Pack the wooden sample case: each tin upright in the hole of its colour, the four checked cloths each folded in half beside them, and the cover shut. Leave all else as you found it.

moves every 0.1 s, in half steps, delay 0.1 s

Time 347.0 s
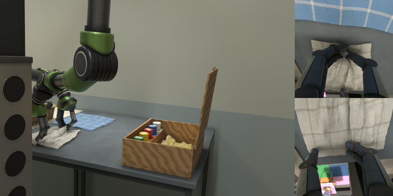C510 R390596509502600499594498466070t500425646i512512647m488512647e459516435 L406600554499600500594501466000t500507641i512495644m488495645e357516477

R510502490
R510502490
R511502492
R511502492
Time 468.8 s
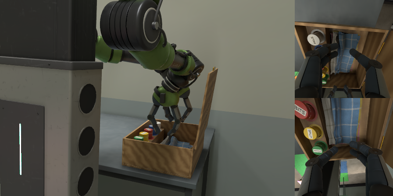C510 R516571468502600499594498467033t500474646i512524647m488524647e486493383 L531571513501600499594499467028t500523645i512478647m488478647e436494474

R496486500498486495500t500475500i500526500m500526500 L470450509499500493500
R496482503498484492500t500473499i500527499m500527499 L464434512498500492500
R495480504498482492500t500477500i500526499m500526499 L456430514496500491500
R494482506498480492500t500483499i500518499 L451428514497500489500
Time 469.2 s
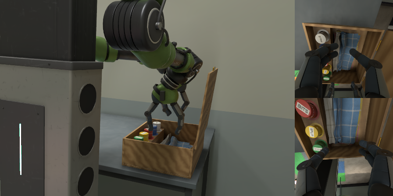C510 R515568469505600498596494474093t500444646i512554647m488554647e489494382 L526562516505600498594495467028t500523645i512478647m488478647e429497472

R497484510499476490500 L449434513498500492500
R499488511499472490500 L446444511498500492500
R500492512499468490500t500498500 L446454511498500495500
R501496510499462490500m500501500 L445464508498502495500
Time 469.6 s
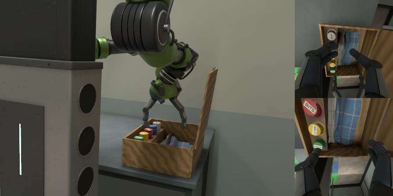C510 R515565471511599498599489488119t500432645i512568647m488567647e493495383 L518551518511599497594489467028t500523645i512478647m488478647e421499469

R502498513501460489500 L445468508498502495500
R504500514501460489500 L443474507498502495500
R504500514501460489500 L441474508498502495500
R504502514500460491500 L439476507498502495500
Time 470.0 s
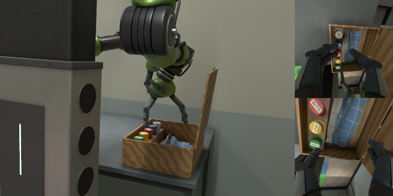C510 R517564474517599502598483511120t500431645i512568647m488568647e496496385 L509545521514599496593485467028t500523645i512478647m488478647e415501467

R505502516501458489500 L439478507498502495500
R505504516501458489500 L441478508498502495500
R506504515500458488500 L440480505498502495500
R506506515500460491500 L443482505498502495500
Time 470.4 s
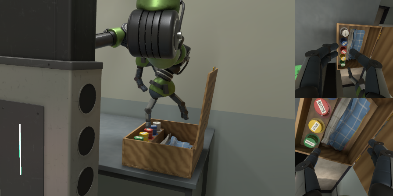C510 R518564477522597507591477534120t500431645i512568647m488568647e499497388 L499541523518598494592481466028t500523645i512478647m488478647e409501463

R508508514501460494500 L446488502498502495500
R508510514503460495500 L451490502499504497500
R509510512504458497500 L454492500499504497500
R510512515504458497500 L457494499
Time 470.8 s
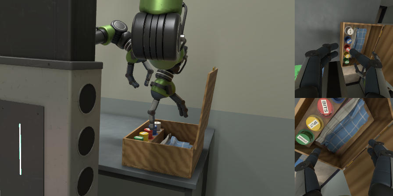C510 R520564480523596513580473554120t500431645i512568647m488568647e500498391 L491538524521598493591478464028t500523645i512478647m488478647e406502460

R510514515504458497500 L457496499499502497500
R513514514504458497500 L458498497501504498500
R511516513504458497500 L457498499501504498500
R512516511504458497500 L458498497
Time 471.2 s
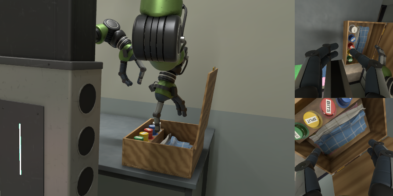C510 R522566483520596521564471571120t500431645i512568647m488568647e500499393 L484537524522597493590477463028t500523645i512478647m488478647e403502457

R512516511504458497500 L456500496499502497500
R512516511504458500500 L456500496499502497500
R510518510504458500500 L458498497500504496500
R511524509500462500500 L461498497
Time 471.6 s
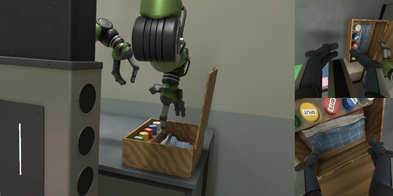C510 R524568486514595527545469584120t500431645i512568647m488568647e500499395 L477536524524597492589475462028t500523645i512478647m488478647e401502454

R517540511491472504500 L471500498
R518554512481484505500 L481502497
R517558511477494508500
R512550507480498507500
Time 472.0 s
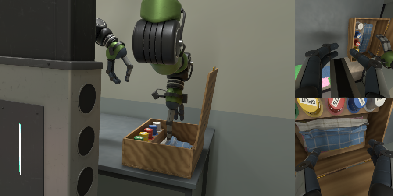C510 R527574488508597524532475591120t500431645i512568647m488568647e502501404 L472535524525597492588474461028t500523645i512478647m488478647e401502453

hold
R502516497
R498506495498500499500
hold
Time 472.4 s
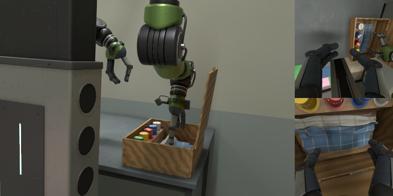C510 R528579489505598517532483593120t500431645i512568647m488568647e503501408 L472535525524597492588474461028t500523645i512478647m488478647e401502453

hold
hold
hold
R499504497
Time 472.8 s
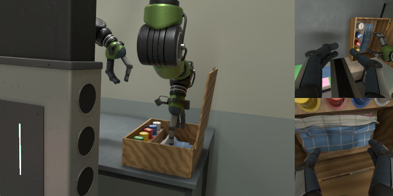C510 R528579489506598516532483593120t500431645i512568647m488568647e503501408 L472535525524597492588475460028t500523645i512478647m488478647e401502453

R499504497 L500506496
L501506494
R499502497
hold
